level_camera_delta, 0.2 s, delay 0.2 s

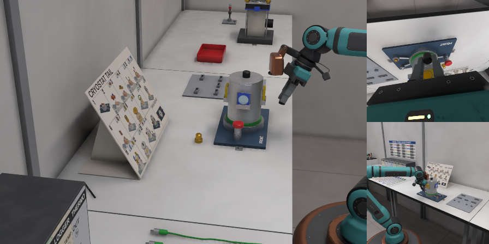R 340 707 1652, -45 89 -8, 1 -8 -100, 21. Camera 827, 0 44 90, 100 -1 0

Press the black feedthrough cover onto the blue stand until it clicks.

R466511609503515486479
